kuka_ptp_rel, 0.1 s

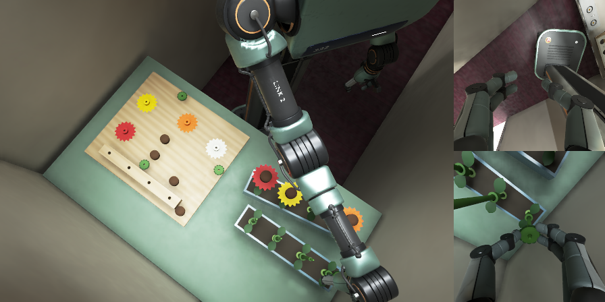R joints 47 -12 46 -8 -91 -70, 641 -118 205, 3 1 -100, 21 98 2, 23, tips 0 -21 145, 12 17 146, -12 20 147. L joints -59 3 114 0 -55 93, 55 254 12, 0 3 -100, 1 -100 -3, 39, tips 0 29 145, 12 -28 147, -12 -28 147. Torso joints 932. Base. Camera 449 -390 1168, -24 8 -97, 28 96 1

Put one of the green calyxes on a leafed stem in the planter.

R: PTP_REL {A1 0.14, A2 -0.03, A3 -0.85, A4 0.00, A5 0.70, A6 0.13}
R: GRIP(8.2)
L: GRIP(39.7)
